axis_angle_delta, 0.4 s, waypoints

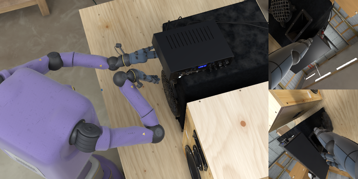R 490 -342 1488, 88 -45 14, 11 -9 -99, 26, tips 51 88 63, 26 130 84, 7 130 84. L 563 -260 1508, 36 -50 79, -47 63 62, 26, tips 51 -88 64, 26 -130 84, 7 -130 84. Camera -371 -827 3275, 36 26 -90, 49 -87 -6

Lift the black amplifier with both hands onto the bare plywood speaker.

right position: 2.1 -0.5 1.0; rotation: -0.45 -0.86 -0.22 14.2; gripper: 2.6; index: 0.0 -0.1 0.1; middle: 0.0 -0.1 0.1
left position: 0.0 -0.6 3.5; rotation: -0.88 -0.47 0.10 1.5; gripper: 1.1; thumb: -0.1 0.0 -0.1; index: 0.0 0.9 1.0; middle: 0.0 0.9 1.0
